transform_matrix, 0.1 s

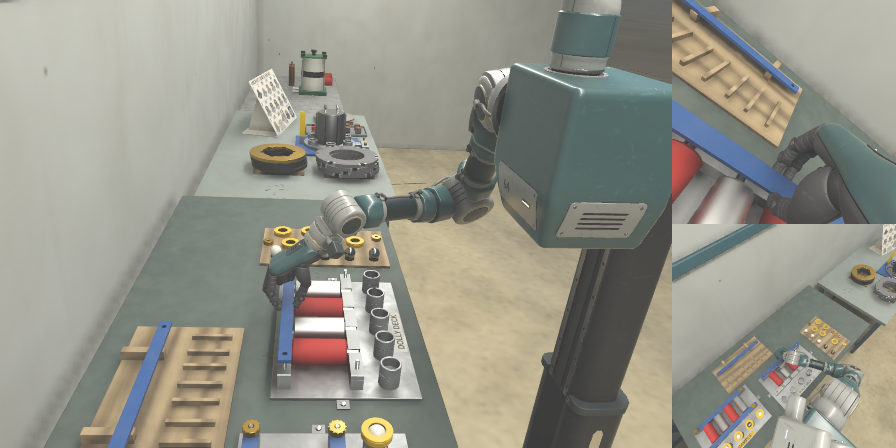R 424 -235 76, 0 0 -100, 100 -3 0, 18, tips 15 30 124, 24 63 125, 7 63 125, -10 43 56, -22 42 51. Base. Camera 437 699 693, -10 -90 -42, -99 8 5
matrix: 0.032 0.999 -0.004 0.424 0.999 -0.032 -0.001 -0.235 -0.001 -0.004 -1.000 0.076; gripper: 0.018; thumb: 0.015 0.030 0.124; index: 0.024 0.063 0.125; middle: 0.007 0.063 0.125; ring: -0.010 0.043 0.056; little: -0.022 0.042 0.051
base: 0.000 0.000 0.000

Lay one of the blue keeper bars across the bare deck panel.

matrix: 0.032 0.999 -0.004 0.424 0.999 -0.032 -0.002 -0.236 -0.002 -0.004 -1.000 0.072; gripper: 0.004; thumb: 0.018 0.053 0.115; index: 0.022 0.052 0.122; middle: 0.005 0.052 0.121; little: -0.021 0.042 0.051
